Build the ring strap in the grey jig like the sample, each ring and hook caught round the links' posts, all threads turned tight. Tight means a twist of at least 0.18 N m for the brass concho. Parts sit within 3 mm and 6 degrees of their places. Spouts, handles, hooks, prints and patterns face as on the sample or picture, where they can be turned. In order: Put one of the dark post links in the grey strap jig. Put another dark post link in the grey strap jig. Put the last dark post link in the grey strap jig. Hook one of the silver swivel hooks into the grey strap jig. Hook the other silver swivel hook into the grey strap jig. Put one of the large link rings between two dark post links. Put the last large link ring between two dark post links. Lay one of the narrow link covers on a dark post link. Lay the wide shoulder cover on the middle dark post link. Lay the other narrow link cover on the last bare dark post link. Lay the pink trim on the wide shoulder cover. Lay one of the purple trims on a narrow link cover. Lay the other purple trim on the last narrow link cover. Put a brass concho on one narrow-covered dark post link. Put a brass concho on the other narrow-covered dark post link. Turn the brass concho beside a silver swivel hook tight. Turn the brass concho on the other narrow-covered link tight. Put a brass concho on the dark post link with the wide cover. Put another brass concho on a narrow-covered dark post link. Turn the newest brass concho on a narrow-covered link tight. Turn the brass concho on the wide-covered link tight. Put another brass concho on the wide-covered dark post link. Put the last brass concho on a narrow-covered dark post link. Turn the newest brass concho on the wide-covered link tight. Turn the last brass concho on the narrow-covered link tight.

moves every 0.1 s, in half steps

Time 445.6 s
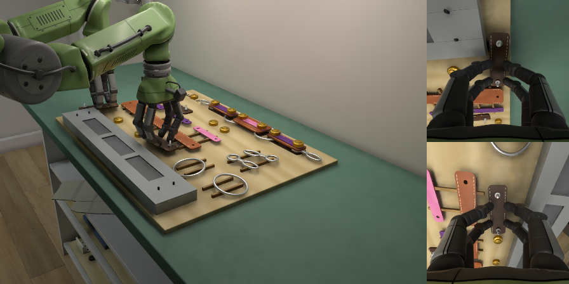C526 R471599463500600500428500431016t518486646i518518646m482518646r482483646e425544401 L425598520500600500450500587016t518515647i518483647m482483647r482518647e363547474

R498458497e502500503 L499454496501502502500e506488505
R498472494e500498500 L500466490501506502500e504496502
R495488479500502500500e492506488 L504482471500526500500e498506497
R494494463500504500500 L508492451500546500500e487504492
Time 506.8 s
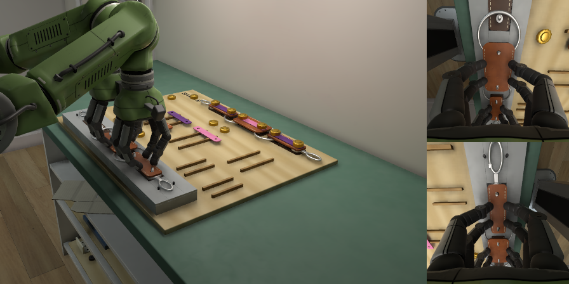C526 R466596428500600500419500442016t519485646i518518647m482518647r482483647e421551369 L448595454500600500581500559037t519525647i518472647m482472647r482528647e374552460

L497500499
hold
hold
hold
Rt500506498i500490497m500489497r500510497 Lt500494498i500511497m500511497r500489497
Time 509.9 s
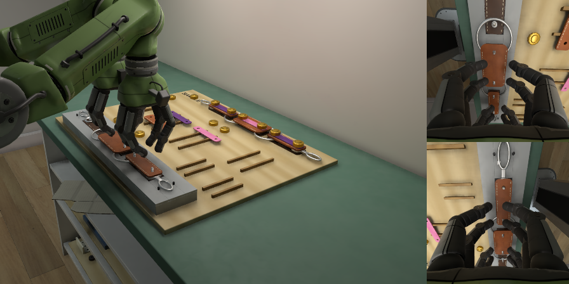C526 R469590433500600500419500442015t519484646i518515646m482516647r482485647e424548374 L449590457500600500581500559034t519525646i518475646m482476646r482524646e376549460

R549500578t500501500i500499500m500499500r500502500 L528500566t500496501i500503501m500503501
R554498586t500503499i500496499m500496499r500505499 L530500572t500498499i500504499m500504499r500496499
R553498587t500499501i500504501m500504501r500496501 L530500572t500494498i500510497m500509497r500490497
R553498587i500503501m500503501 L529498570t500499500i500501500m500501500r500501500
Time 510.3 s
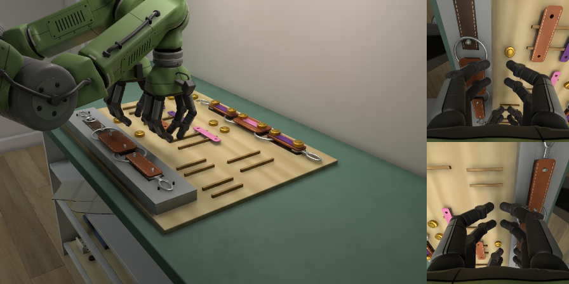C526 R479590450500600499419499442009t519486646i518511645m482512645r482489645e436548390 L455590472500600499581501559024t519521646i518480645m482481645r482519646e382548462

R553498587r500496501 L527498571m500498501r500503501
R553500585 L526500570t500502501
R552504583 L528504568502502499500
R550512580 L528512566
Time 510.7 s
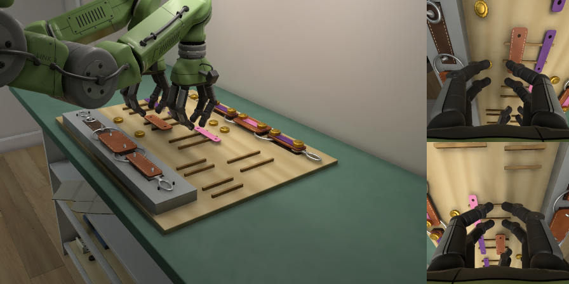C526 R489590466500600499419499442013t519485646i518514646m482515646r482485646e448546407 L461590485500600499581501559026t519521646i518479646m482479646r482521646e390547466

R544518571 L522516557
R530516550 L514514539
R515510526504500499500 L508508522
R503504508
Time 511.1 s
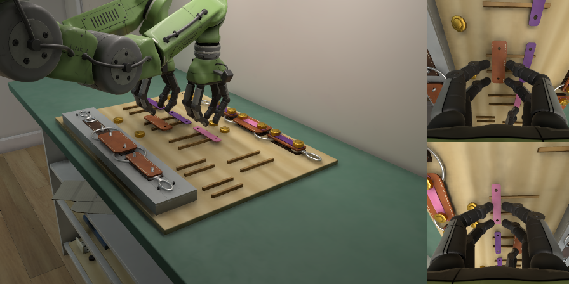C526 R497594479500600499419499442013t519485646i518514646m482515646r482485646e454544417 L465594496500600499581501558026t519521647i518479646m482479646r482521646e395548469

hold
hold
hold
hold
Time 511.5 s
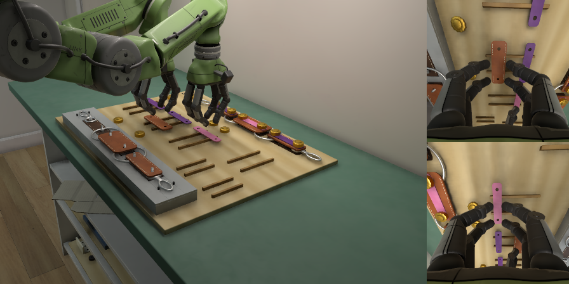C526 R497594479500600500419500441013t519485646i518514646m482515646r482485646e454545416 L465594496500600500581500558026t519521647i518479646m482479646r482521646e395548469

hold
hold
hold
hold
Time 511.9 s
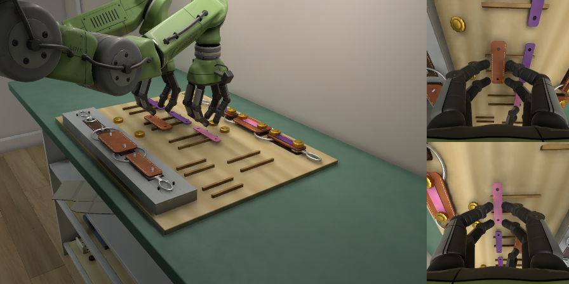C526 R497594479500600501419500442013t519485646i518514646m482515646r482485646e454545416 L465594496500600500581500558026t519521647i518479646m482479646r482521646e395548469

hold
hold
L499498498
R499498496
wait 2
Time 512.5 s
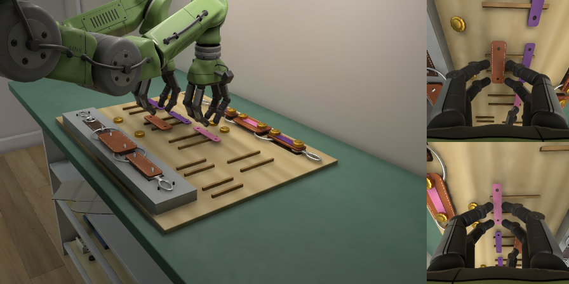C526 R498594479500600501419500442013t519485646i518514646m482515646r482485646e454545416 L465594496500600500581500558026t519521647i518479646m482479646r482521646e395548469

hold
R499502498 L499502498
R499506498 L499506498
R499514498 L499514498
R501522497 L500522500
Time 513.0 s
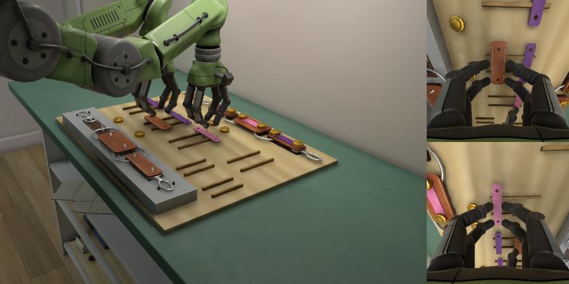C526 R498595479500600500419500442013t519485646i518514646m482515646r482485646e454546416 L465595496500600500581500558026t519521647i518479646m482479646r482521646e395548469

R501528497 L499528498
R499528498 L499526498
R497518499 L499518498
R499508498499500498500 L499508498
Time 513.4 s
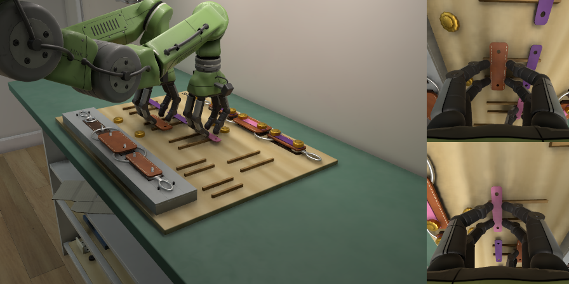C526 R498601479500600500419500442013t519485646i518514646m482515646r482485646e454548416 L465600496500600500581500558026t519521647i518479646m482479646r482521646e394551469

R499502498 L497504499
R499502498500500500500
hold
hold
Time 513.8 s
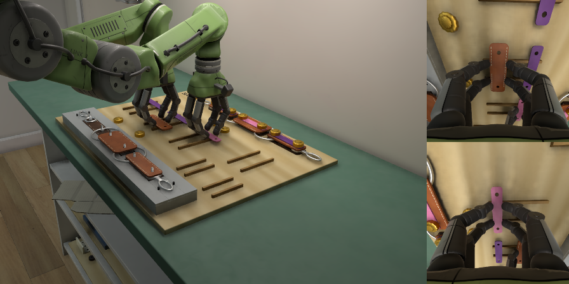C526 R498602479500600500419500442013t519485646i518514646m482515646r482485646e454548416 L465601496500600500581500558026t519521647i518479646m482479646r482521646e394551469

Rt500502500i500498500m500498500r500502500 Lt500497500i500502500m500502500r500498500
Rt500504500i500496500m500495500r500504500 Lt500495500i500504500m500504500r500495500
Rt500504500r500504500
Rt500504500i500495500m500495500r500505500 Lt500495500i500504500m500504500r500495500
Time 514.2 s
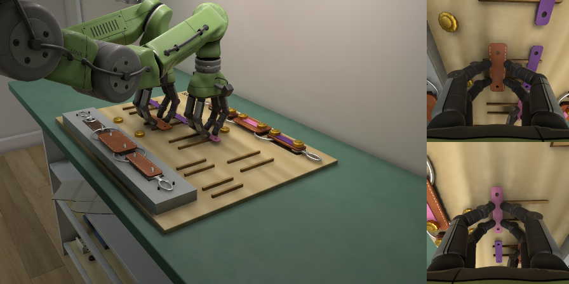C526 R498602479500600500419500442007t519489646i518512647m482512647r482488647e454548416 L465601496500600500581500558019t519517647i518481646m482482646r482518647e394551469

Rt500504500i500495500m500495500r500505500 Lt500495500i500504500m500504500r500495500
Rt500504500i500495500m500495500r500502500 Lt500495500i500499500m500499500r500495500
Rt500501500i500499499m500498499 Lt500499500i500501500m500501500r500498500
Rt500503498i500494497m500493497r500507497 Lt500496498i500507498m500507498r500493497
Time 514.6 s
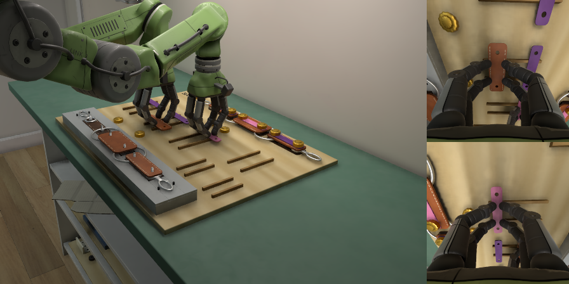C526 R498601479500600500419500442003t519491647i518510647m482510647r482488647e454548416 L465601496500600500581500558016t519513647i518481647m482481647r482516647e394551469

Rt500507497i500489495m500489495r500512495 Lt500494497i500512496m500512496r500489496
hold
Lr500489496
hold
hold
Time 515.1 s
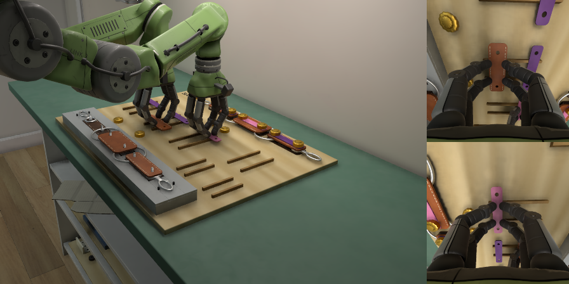C526 R498601479500600500419500442003t519491647i518510647m482510647r482489647e454548416 L465601496500600500581500558016t519514647i518482647m482482647r482516647e394551469

R499496498 L500494500
R498486497 L499486498
R495466496 L496466498
R485450493 L491450494
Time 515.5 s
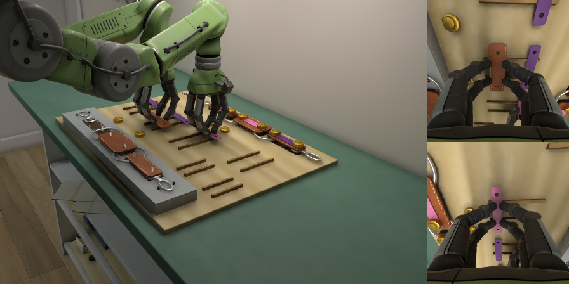C526 R498600478500600500419500442003t519491647i518510647m482510647r482489647e454547416 L465599496500600500581500558016t519514647i518482647m482482647r482516647e394550469

R463448482 L474448487
R438458470 L455460477
R417476457 L441478470
R404490452 L431490467
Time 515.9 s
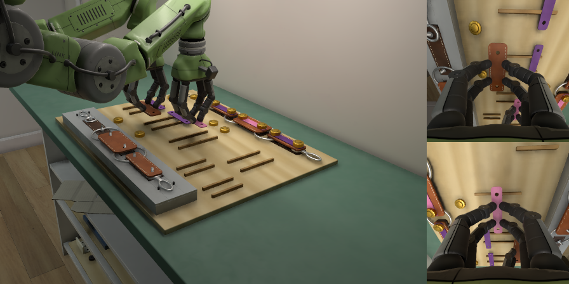C526 R487590473501600501419501442003t519491647i518510647m482510647r482489647e447547409 L457590492501600500581499558016t519514647i518482647m482482647r482516647e387547466

R400500450 L427500465
R399502448 L427500465
R399502448 L429502467
R400502450 L429502467
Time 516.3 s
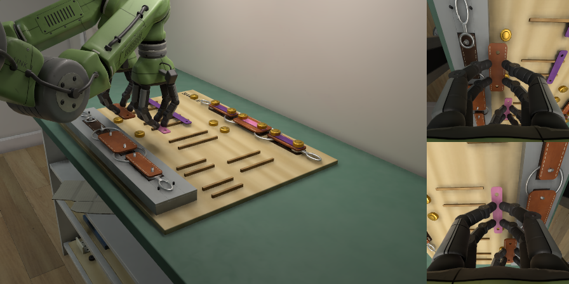C526 R466590463501600501419501442003t519491647i518510647m482510647r482489647e436550395 L442590485501600500581499558016t519514647i518482647m482482647r482516647e372548461

R405504454e465500434 L434504468
R416504458 L442504472
R441504470 L459502480
R469504483 L478502489
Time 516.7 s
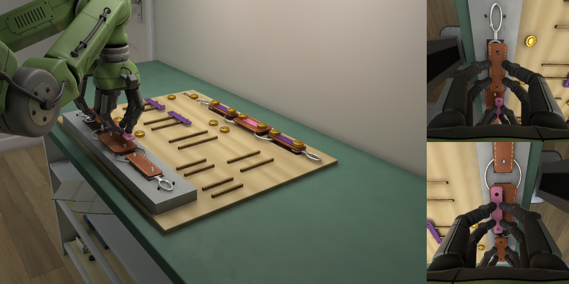C526 R449590454501600500419501442003t519491647i518510647m482510647r482489647e430550383 L431590479501600500581499558016t519514647i518482647m482482647r482516647e360547457

R488502494 L492502496
hold
hold
hold
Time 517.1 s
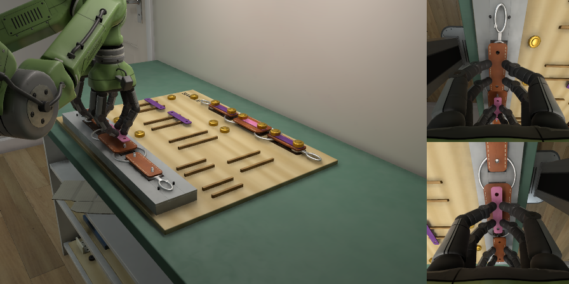C526 R448591454500600500419500442003t519491647i518510647m482510647r482489647e430550382 L430591479500600500581500558016t519514647i518482647m482482647r482516647e359547456

hold
hold
R499500498
hold
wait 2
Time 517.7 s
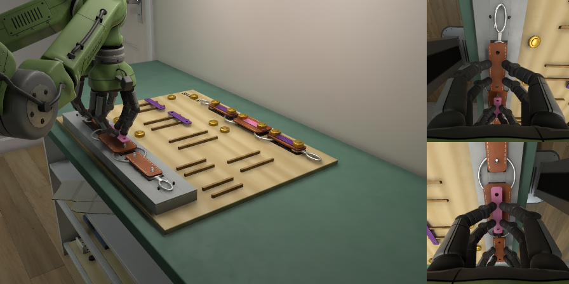C526 R448591454500600500419500442003t519491647i518510647m482510647r482489647e430550382 L430590479500600500581500558016t519514647i518482647m482482647r482516647e359547456

R501508497 L500504500
R499514496 L501510502500502500500
R501514497 L501512502
R499508498 L500510500
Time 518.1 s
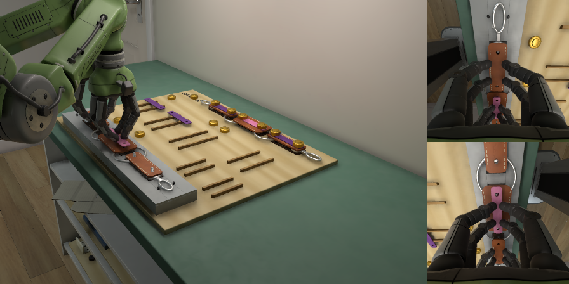C526 R448593453500600500419500442003t519491647i518510647m482510647r482489647e430552382 L430592479500600500582500558016t519514647i518482647m482482647r482516647e359548456

R500506500 L500510500
R499508498 L500512500
R499510498 L497512499
R499508498 L499510498
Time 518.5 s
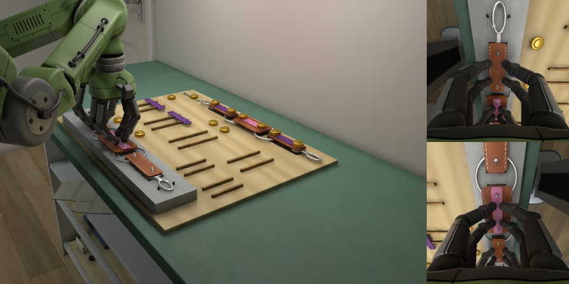C526 R448595453500600500419500442003t519491647i518510647m482510647r482489647e430553381 L430595479500600500582500558016t519514647i518482647m482482647r482516647e359549456

hold
hold
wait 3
Rt500505497i500490495m500490495r500511495 Lt500495497i500510496m500511496r500491496
Rt500501498i500496497m500496497r500505497 Lt500500499i500505498m500505498r500496498
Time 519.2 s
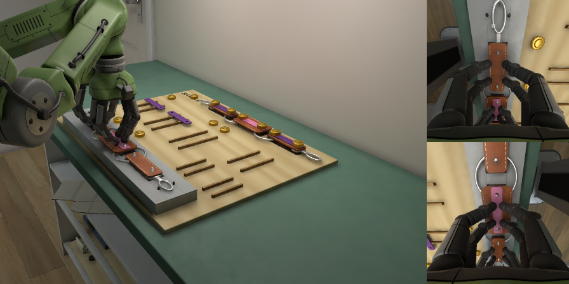C526 R448595453500600500419500442003t519491647i518510647m482510647r482489647e430553381 L430595479500600500582500558016t519514646i518482647m482482647r482516647e359550456

Rt500496500i500502499m500502499r500499499 Lt500506500i500499499m500499499r500503499
Rt500495500i500505500m500505500r500497499 Lt500507501i500496500m500496500r500504500
R500498500t500495501i500506501r500497500 Lt500507501r500505500
Ri500504501 Lt500503500r500503500
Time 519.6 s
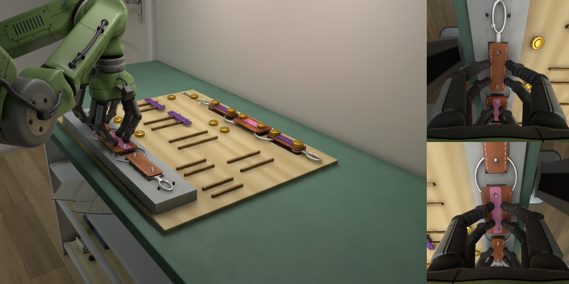C526 R448595453500600500419500442011t519486646i518514646m482514646r482486646e430553381 L430595479500600500582500558025t519521647i518480646m482480647r482520647e359550456

Ri500501500 Lm500499500
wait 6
L499498498
hold
hold
hold
R499492498 L500492500
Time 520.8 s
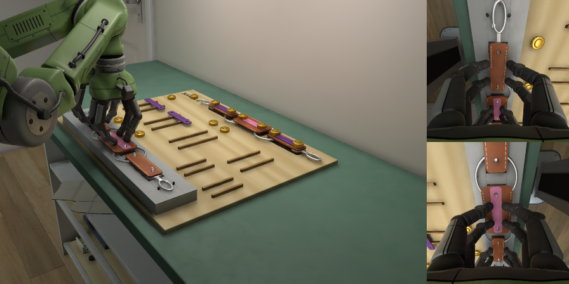C526 R448595453500600500419500442013t519485647i518515646m482515647r482485647e430553381 L430595479500600500582500558027t519521647i518478646m482479647r482521646e359550456

R500482500 L500484500t500497500i500502500m500503500r500498500
R500476500 L500476500t500495500i500505500m500505500r500495500
R503474505 L502474506t500495500m500505500
R513482523 L510480522t500496500i500505500m500504500r500495500
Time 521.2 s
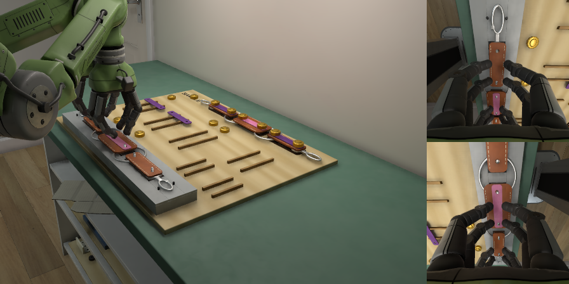C526 R449590454500600500419500442013t519485647i518515646m482515647r482485647e430551382 L430590480500600500582500558018t519516646i518483647m482483647r482517646e359548456

R527492542 L524492542t500497499i500504499m500505499r500496499
R540498565 L537498564t500499500i500502500m500502500r500498500
R547500579 L546500580t500498499i500503499m500504499r500497499
R553500587 L548500588t500495498i500508497m500507497r500492497
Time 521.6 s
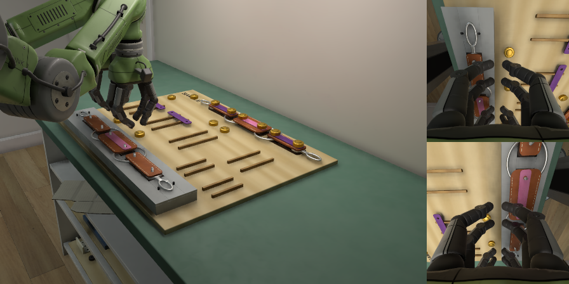C526 R457590468500600499419499442013t519485647i518515646m482515647r482485647e434549396 L438590494500600499582501558012t519514646i518486646m482487646r482514646e370547460

R554500589 L551498589502498499500t500500501i500500501m500499501r500501501
R554498589 L550498587t500502501m500497501
R551498589 L549498585i500496502
R550500587 L547500586
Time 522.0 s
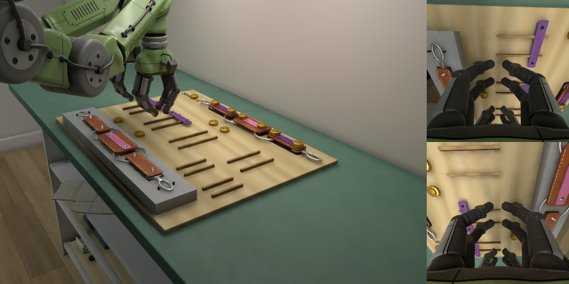C526 R468590487499600499419499441013t519485647i518515646m482515647r482485647e442546415 L448590513499600499581501558012t519515646i518486647m482486646r482515647e385546469

R552504586 L549504585
R548512581 L546512580
R543516573 L542518571
R530514550 L528516548
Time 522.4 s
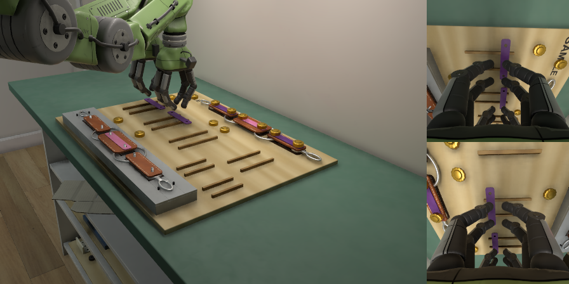C526 R478593503499600499419499441013t519485647i518515646m482515647r482485647e449540431 L457593529499600499581501558013t519515646i518485647m482486646r482515647e397544481

R517508525 L516508523
R503504505 L503502505
R499500498
hold
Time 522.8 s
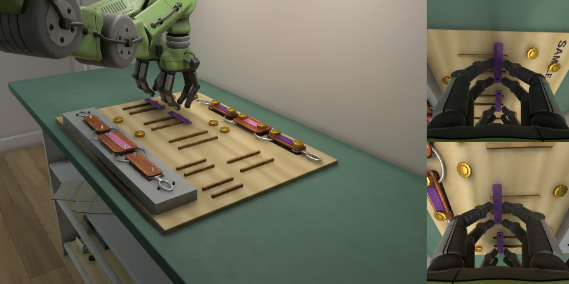C526 R479594505500600500419500442013t519485647i518515646m482515647r482485647e450539434 L459594531500600500581500558013t519515646i518485647m482486646r482515647e399544483

hold
hold
hold
hold
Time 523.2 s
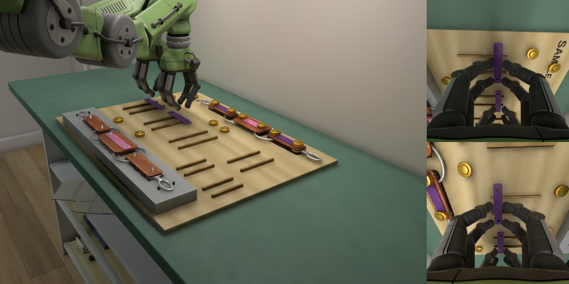C526 R479594506500600500419500442013t519485647i518515646m482515647r482485647e450539434 L459594531500600500581500558013t519515646i518485647m482486646r482515647e399544483

hold
hold
hold
R499502496 L501502497
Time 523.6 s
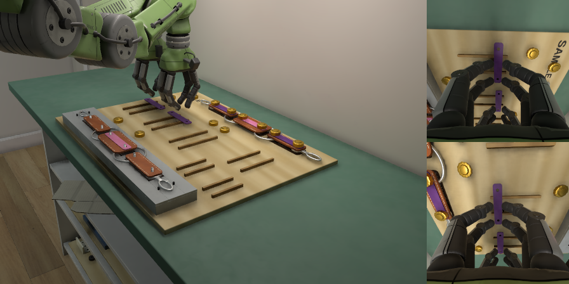C526 R479594505500600500419500442013t519485647i518515646m482515647r482485647e450539434 L459594531500600500581500558013t519515646i518485647m482486646r482515647e399544483

R499506496 L501506497
R499514496 L501514497
R499522496 L501520497
R499528496 L499526498
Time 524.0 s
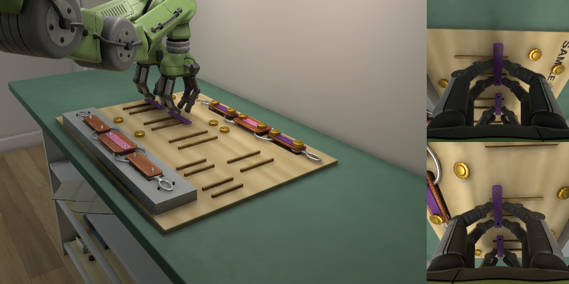C526 R479598505500600500419500441013t519485647i518515646m482515647r482485647e450540433 L459598531500600500581500558013t519515646i518485647m482486646r482515647e399545483

R499526498 L499526498
R499518498 L499518498
R499508498 L501508497
R501504497
